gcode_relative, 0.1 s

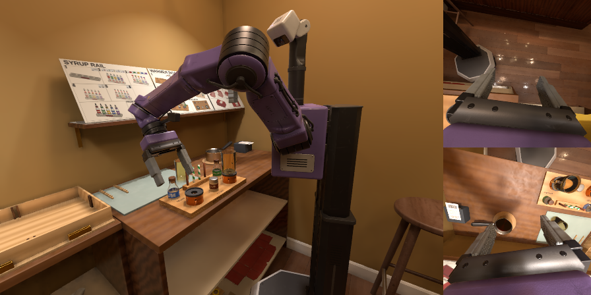R 380 -311 424, 0 0 -100, 0 100 0, 94. L 370 405 235, -51 22 -83, 40 92 0, 88. Base. Camera 89 850 428, 30 -93 -23, -95 -30 -4

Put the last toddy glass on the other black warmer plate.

M100 (base) 0.0 0.0 2.0
